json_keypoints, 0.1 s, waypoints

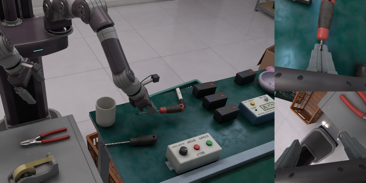R 421 7 897, -7 40 -91, 81 -51 -29, 94. L 586 424 803, 9 59 -80, 97 -24 -7, 5. Camera 1373 -101 1633, -68 38 -62, 43 90 8
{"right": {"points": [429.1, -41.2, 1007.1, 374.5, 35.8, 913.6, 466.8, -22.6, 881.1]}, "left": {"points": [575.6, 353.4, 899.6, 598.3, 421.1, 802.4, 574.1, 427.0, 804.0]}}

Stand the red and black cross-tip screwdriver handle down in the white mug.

{"right": {"points": [428.4, -41.2, 1007.9, 374.0, 36.0, 914.4, 466.4, -22.4, 882.0]}, "left": {"points": [556.0, 335.3, 935.8, 584.0, 402.8, 840.0, 568.0, 413.7, 845.2]}}
